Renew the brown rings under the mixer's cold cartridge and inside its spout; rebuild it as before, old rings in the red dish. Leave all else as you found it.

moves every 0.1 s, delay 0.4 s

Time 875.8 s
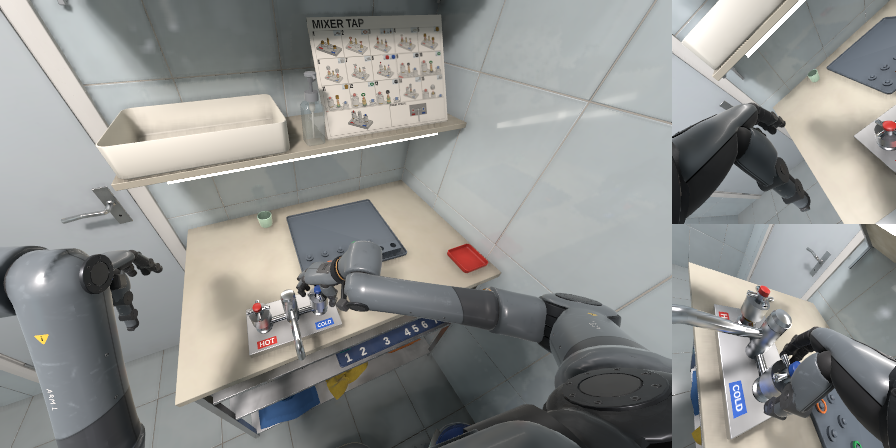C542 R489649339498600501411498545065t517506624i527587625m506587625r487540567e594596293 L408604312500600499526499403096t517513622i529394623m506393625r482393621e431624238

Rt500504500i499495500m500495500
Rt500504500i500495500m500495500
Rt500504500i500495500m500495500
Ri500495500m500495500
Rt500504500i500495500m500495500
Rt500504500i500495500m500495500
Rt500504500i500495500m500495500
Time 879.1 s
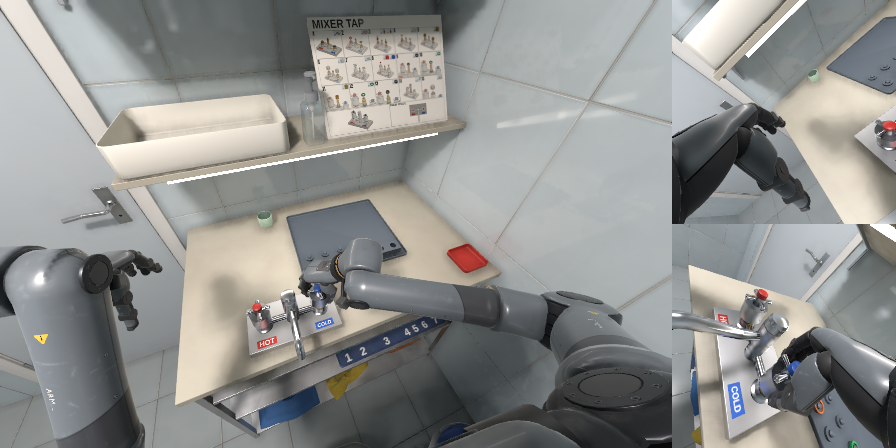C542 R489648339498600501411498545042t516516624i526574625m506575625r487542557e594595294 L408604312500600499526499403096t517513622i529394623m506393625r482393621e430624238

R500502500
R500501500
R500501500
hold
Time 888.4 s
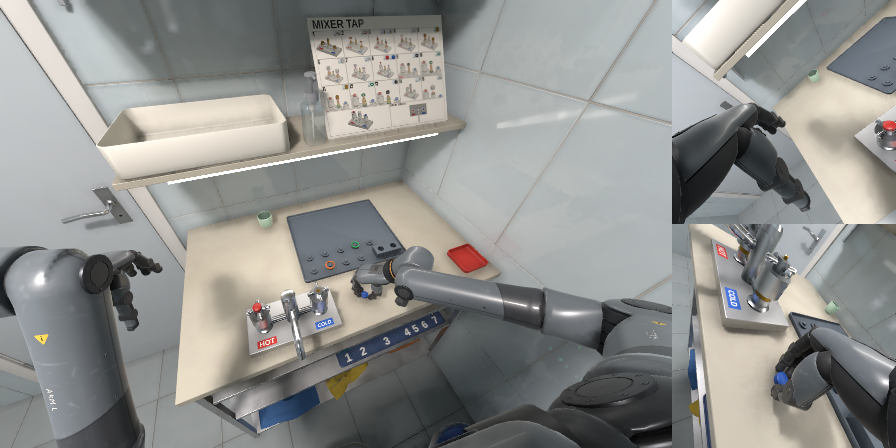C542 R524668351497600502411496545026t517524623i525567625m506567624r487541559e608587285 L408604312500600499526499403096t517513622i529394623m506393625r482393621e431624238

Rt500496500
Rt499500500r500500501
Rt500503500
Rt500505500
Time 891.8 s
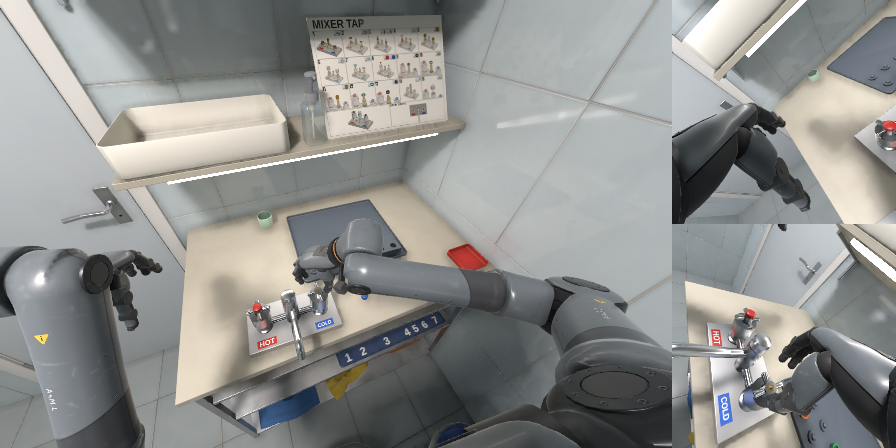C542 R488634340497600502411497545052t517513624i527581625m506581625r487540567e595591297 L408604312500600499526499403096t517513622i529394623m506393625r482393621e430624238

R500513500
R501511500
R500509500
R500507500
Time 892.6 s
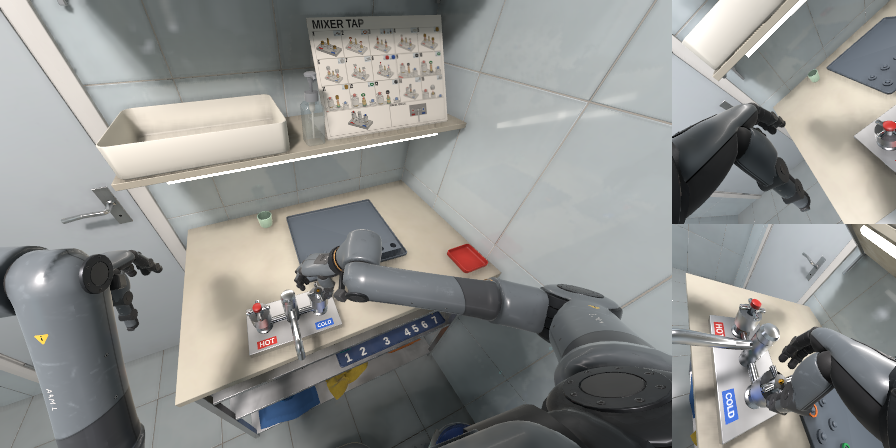C542 R488642339497600501411497545052t517513624i527581625m506581625r487540567e594594295 L408604312500600499526499403096t517513622i529394623m506393625r482393621e430624238

Rt500504500i500495500m500495500
hold
Rt500505500i500495500m500495500
Rt500504500i499494500m500495500
Rt500504500i499494500m500495500
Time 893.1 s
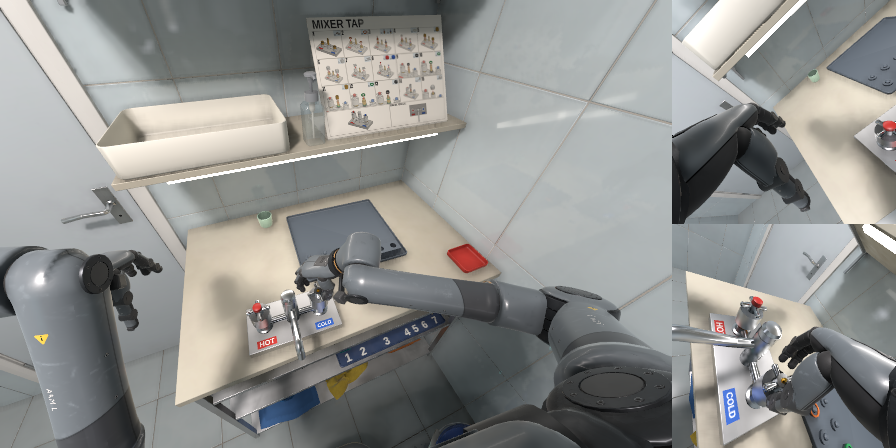C542 R488643339497600501411497545050t517513624i527580625m506580625r487540567e594594295 L408604312500600499526499403096t517513622i529394623m506393625r482393621e430624238

Rt500504500i499494500m500495500
Rt500504500i499494500m500495500
Rt500505500i499494500m500495500
Rt500505500i499494500m500495500
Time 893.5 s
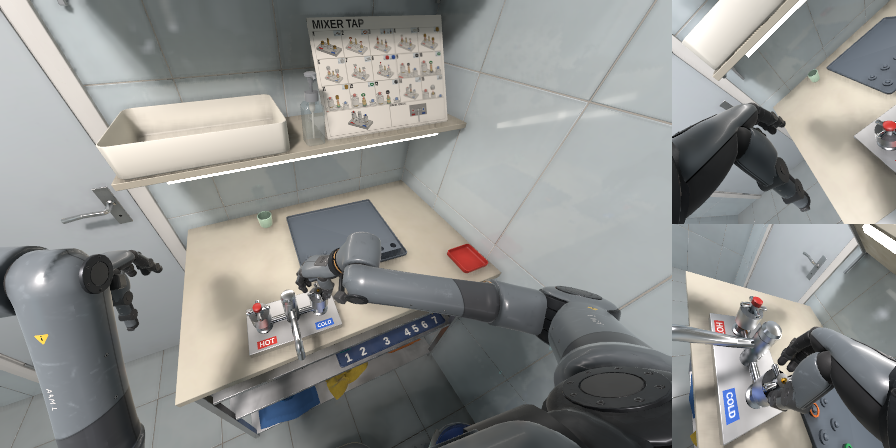C542 R488643339497600501411497545038t517519624i526573625m506573625r487540567e594594295 L408604312500600499526499403096t517513622i529394623m506393625r482393621e430624238

Rt500501500i500498500m500498500
Rt500509498i500495499m500497499r500500499
Rt501518495i499492497m500493497r500500497
Rt502524493i499488496m500490496
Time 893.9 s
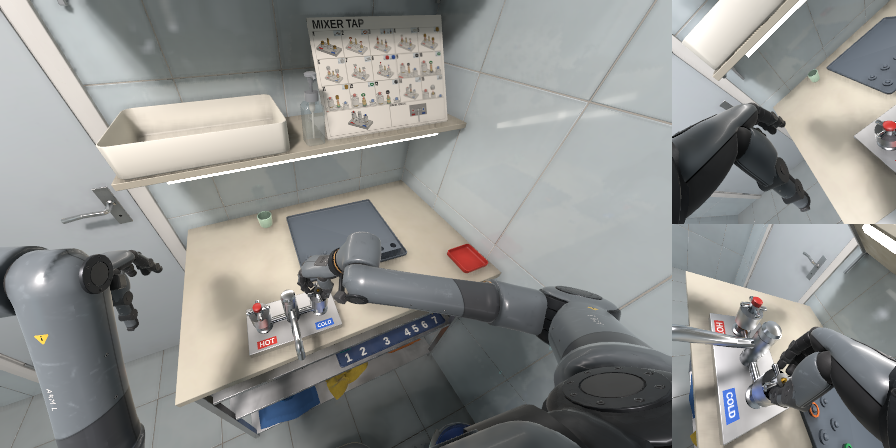C542 R488643340497600501411497545028t517522624i525566625m506568625r487540567e594594295 L408604312500600499526499403096t517513622i529394623m506393625r482393621e431624238

Rr500500497
R500498500t502520495r500500497
R500496500t502516496i499491497m500492497r500500497
R499493500i499491498r500500497
R500491499r500500497
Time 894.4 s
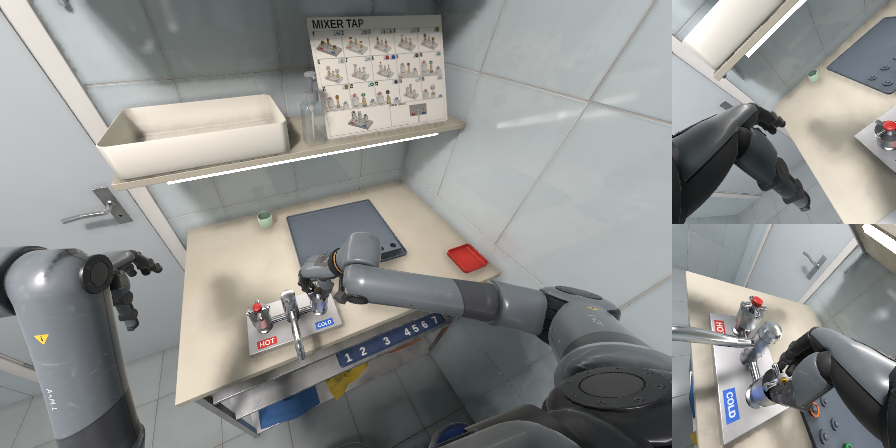C542 R488643339497600501411497545025t517524623i525565625m506567624r487540564e594594295 L408604312500600499526499403096t517513622i529394623m506393625r482393621e430624238

R500487499i499492498
R500483500r500501498
R506482503
R516485507t502519495i499490497m500491497r500501499
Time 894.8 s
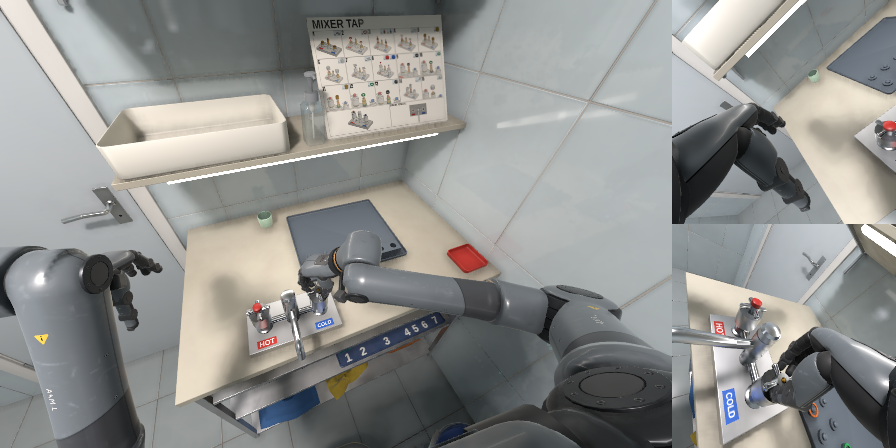C542 R488641339497600501411497545025t517524624i525565625m506567624r487540560e594593296 L408604312500600499526499403096t517513622i529394623m506393625r482393621e431624238

R528490512t502521495i499489497m500490497r500501499
R539494516t502524493i499488496m500489496r500501499
R547497519r500501499
R550498521r500501499e525466487
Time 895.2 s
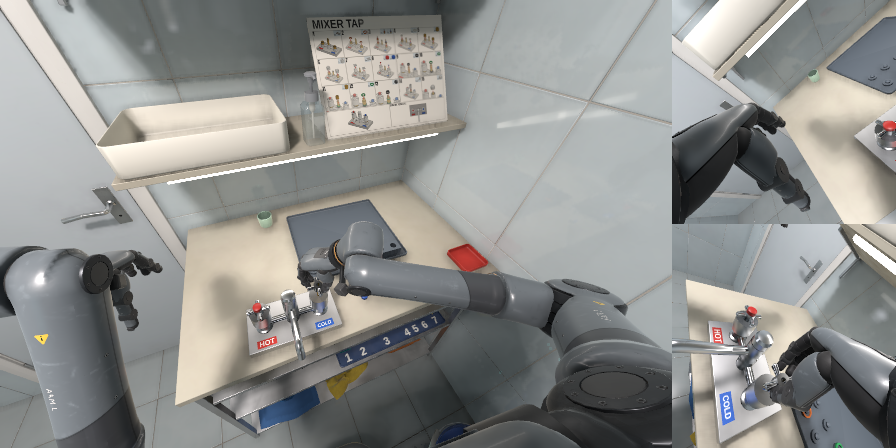C542 R490634340497600501411497545025t517524624i525565625m506567624r487541558e597589296 L408604312500600499526499403096t517513622i529394623m506393625r482393621e431624238

R548506521e521470487
R543519520
R537532518
R532541514
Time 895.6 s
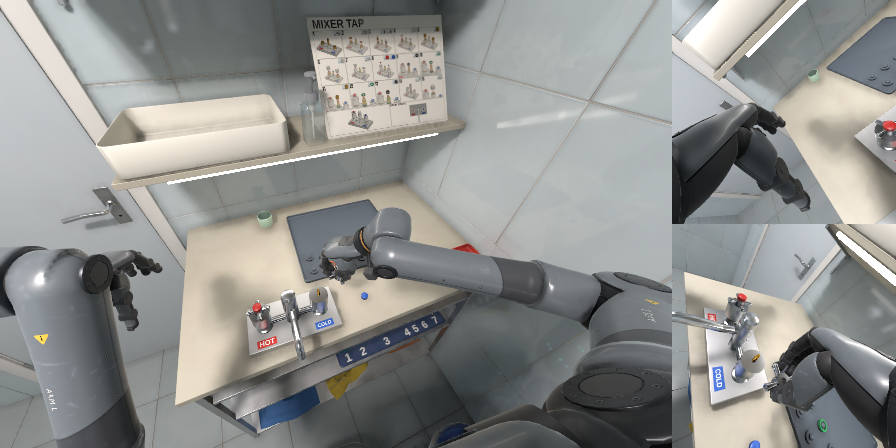C542 R508632348497600501411497545025t516524624i525564625m506567624r486542557e609576291 L408604312500600499526499403096t517513622i529394623m506393625r482393621e430624238

R527542512
R523539510
R519534508
R515528506
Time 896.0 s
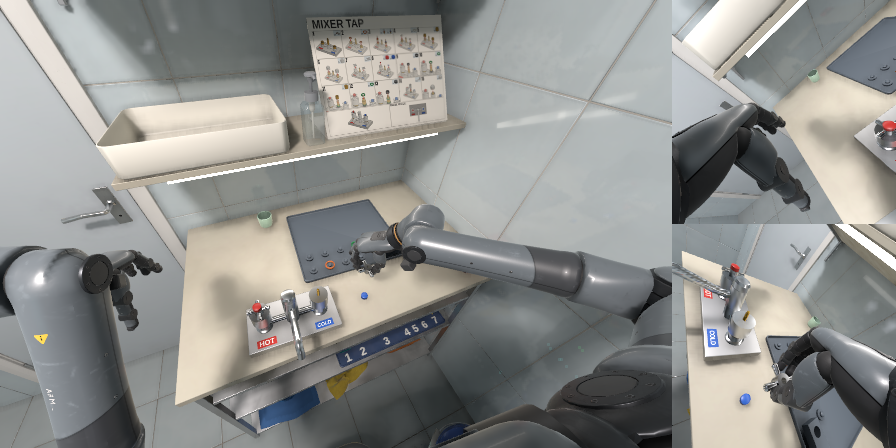C542 R526642356497600501411497545025t516524624i525564625m506567624r486543556e612573287 L408604312500600499526499403096t517513622i529394623m506393625r482393621e430624238

R510521504
R506515503t503517496i499492498m500492497
R503510502
R500508500
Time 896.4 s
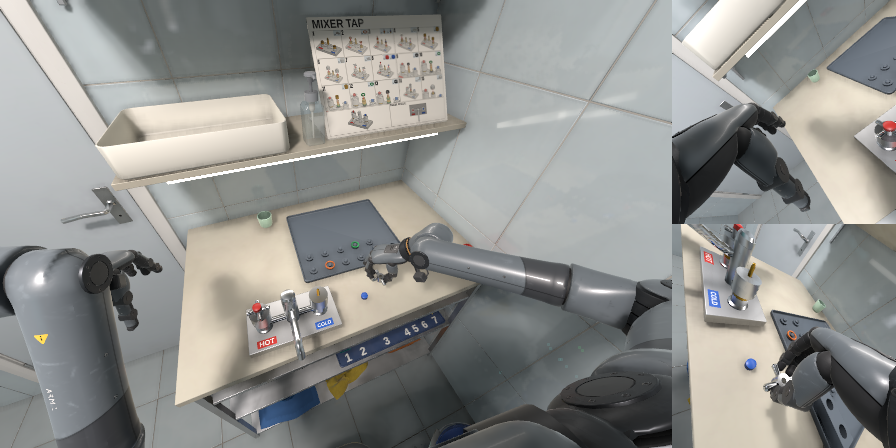C542 R536658360497600501411497545025t516524624i525564625m506567624r486543556e611579286 L408604312500600499526499403096t517513622i529394623m506393625r482393621e430624238

R499507500
R500507500
R500505500
hold
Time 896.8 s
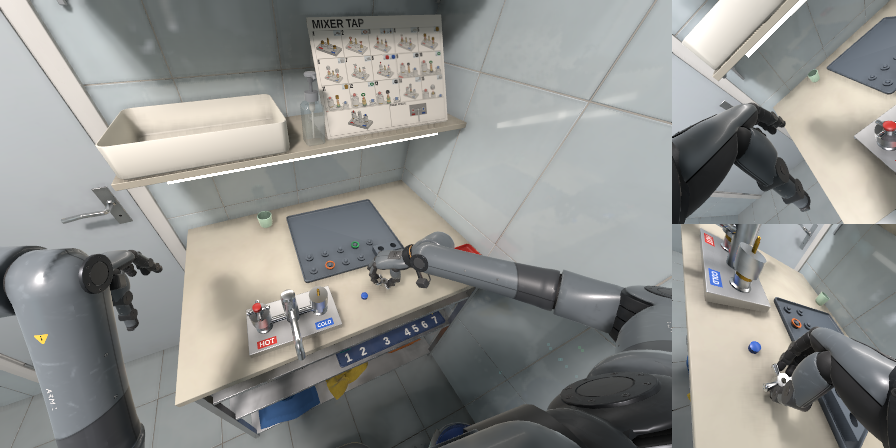C542 R538665361498600501411497545025t517524624i525565625m506567624r486543556e610581286 L408604312500600499526499403096t517513622i529394623m506393625r482393621e430624238

R500501499t502518495i499491497
Rt502517496
Rt502518495
R500501500t501509498i500495499m500496499
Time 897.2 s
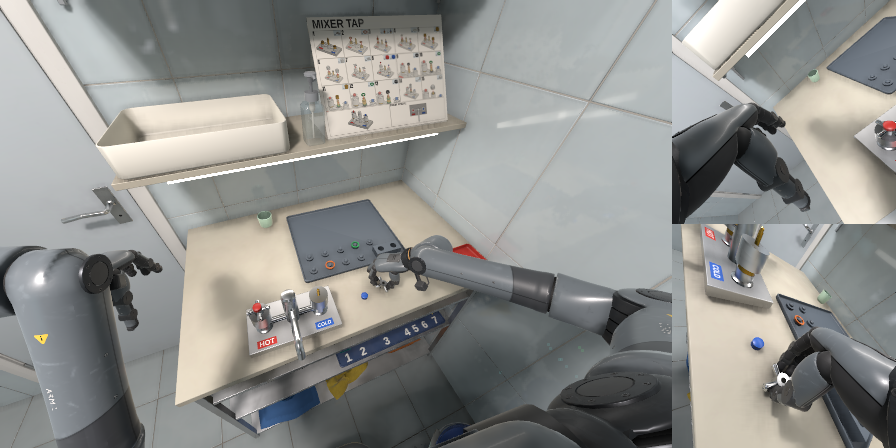C542 R538667361498600501411497545025t517524624i525565625m506567624r486543556e609583286 L408604312500600499526499403096t517513622i529394623m506393625r482393621e430624238

Rt501500500i500500501m500499500
Rt500499500i500501500m500501500
Rt500499500i500501500m500502500
Rt500499500i500502500m500503500
Rt500498500i500503500m500503500
Rt500492500i501512499m500509500r500499504
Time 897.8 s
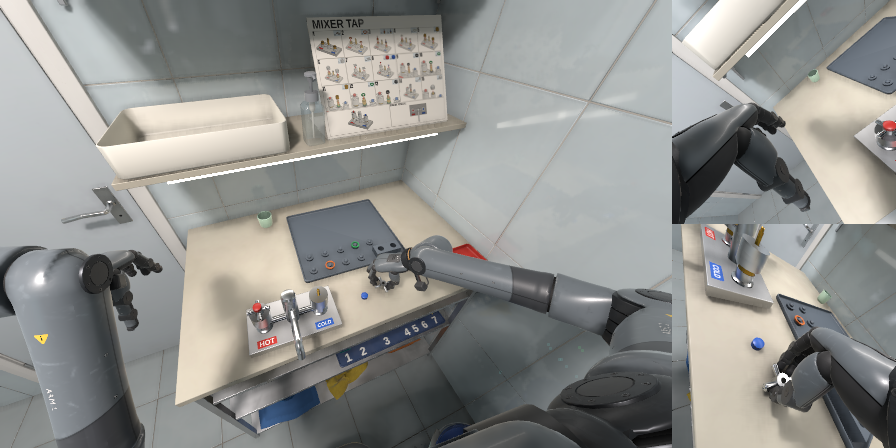C542 R538667361498600501411497545028t517522624i525566626m506567625r486543556e609583287 L408604312500600499526499403096t517513622i529394623m506393625r482393621e431624238

Rt500485500i502516499m500513500r500499505
Rt500478499i502517499m500515500r500499505
Rt499480499i501510500r500499505
Rt499486498r500499505
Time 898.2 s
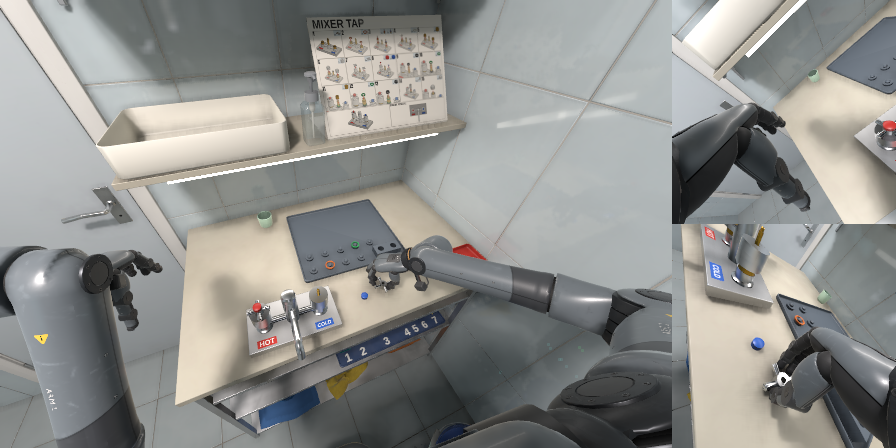C542 R538667361498600501411498545034t517520624i526571625m506572625r486542557e609583287 L408604312500600499526499403096t517513622i529394623m506393625r482393621e431624238

Rm500501500r500499504
R500495500t500501500
R500486500t500508501r500500501
R497479498t500510502
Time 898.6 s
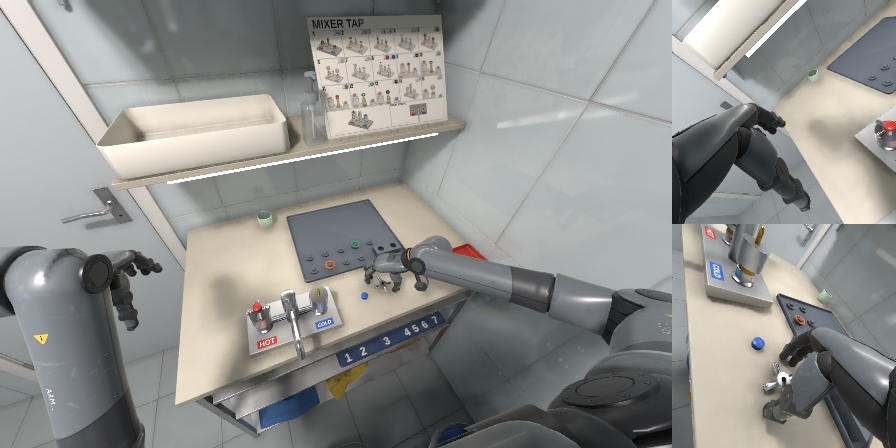C542 R538668361498600501411498545072t517498623i527587625m506587625r487541564e609583286 L408604312500600499526499403096t517513622i529394623m506393625r482393621e430624238

R492477496500501500500t500507501
R483477492500506500500
R473478487500511500500
R465478483500515500500
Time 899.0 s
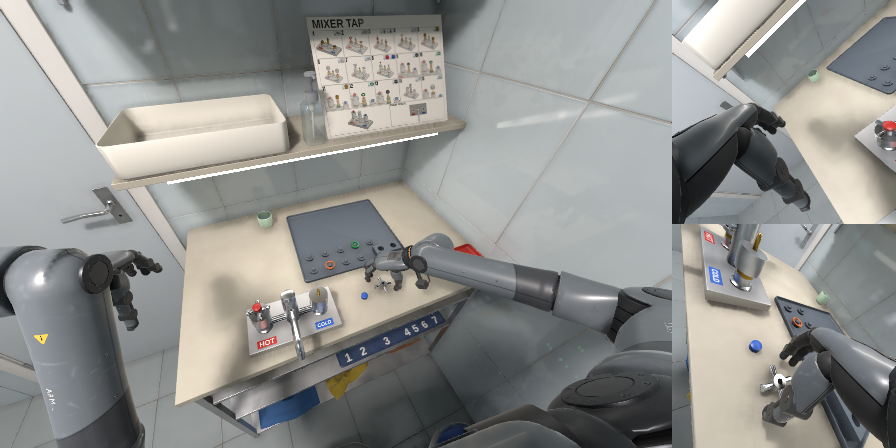C542 R538663360498600501411497545068t516503623i527587625m506587625r487540566e610580286 L408604312500600499526499403096t517513622i529394623m506393625r482393621e430624238

R462478482500517500500
R462479483500518500500
R461480483500519500500
R461479483500519500500
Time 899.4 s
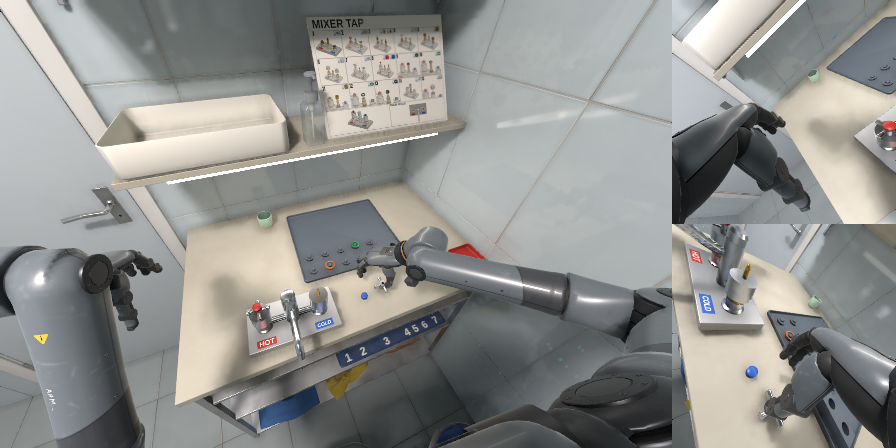C542 R527653355498600501418498557065t517506624i527587625m506587625r487540566e611581284 L408604312500600499526499403096t517513622i529394623m506393625r482393621e430624238

R462479483500518500500
R462480483500517500500
R464481484500516500500
R468484485500512500500
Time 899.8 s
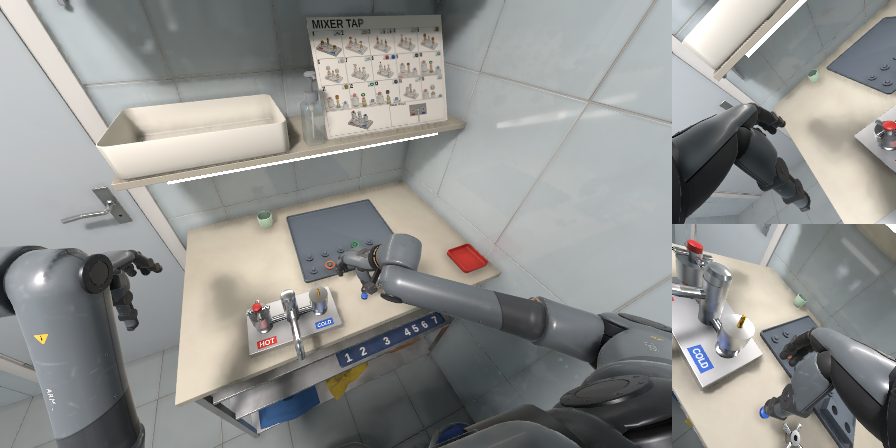C542 R510644348499600502437498578064t517506624i527587625m506587625r487540566e603596282 L408604312500600499526499403096t517513622i529394623m506393625r482393621e430624238

R474490487500507500500
R482495492500503499500
R492498497
R499500499
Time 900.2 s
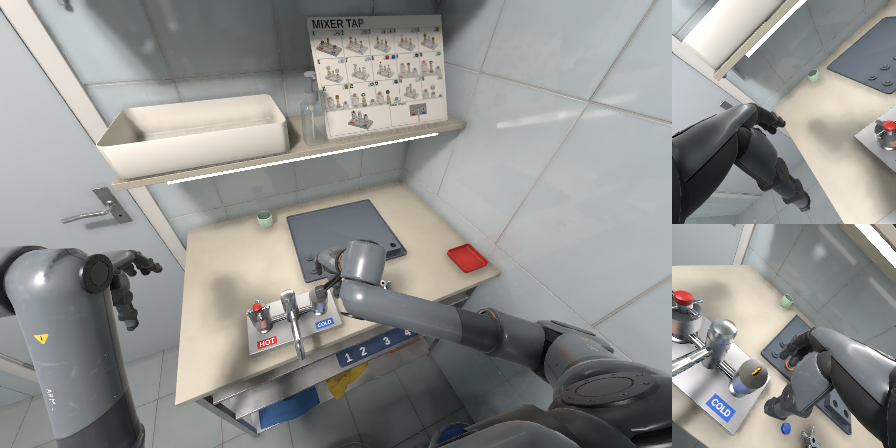C542 R494635341499600502457497590064t517506624i527587625m506587625r487540566e588606287 L408604312500600499526499403096t517513622i529394623m506393625r482393621e431624238

hold
hold
hold
R500506500
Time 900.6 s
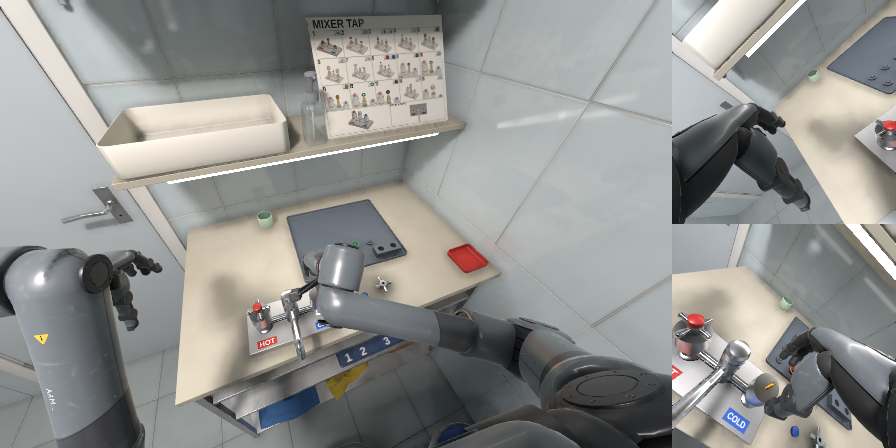C542 R489634339500600502460498592064t517506624i527587625m506587625r487540566e583608289 L408604312500600499526499403096t517513622i529394623m506393625r482393621e431624238

R500512500499500501500
R500515500
R501515500500500500500
R500514500
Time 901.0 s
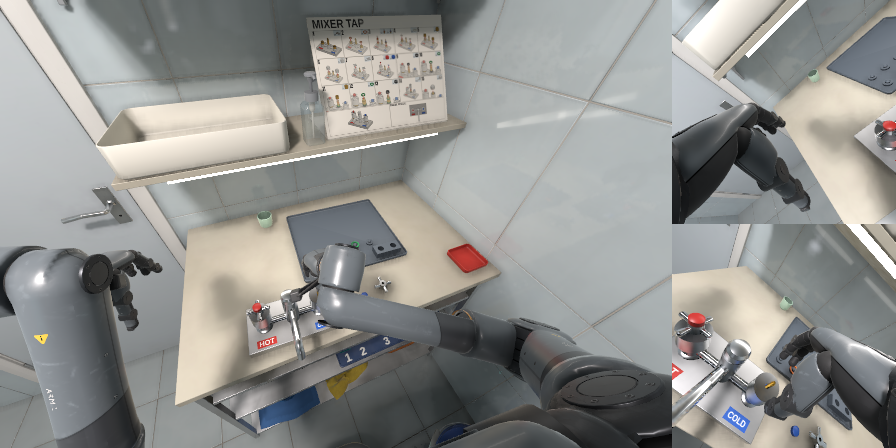C542 R489635339500600502460498592064t517506624i527587625m506587625r487540566e583609288 L408604312500600499526499403096t517513622i529394623m506393625r482393621e431624238

R500514500e502500498
R500514500
R500513500
R500511500
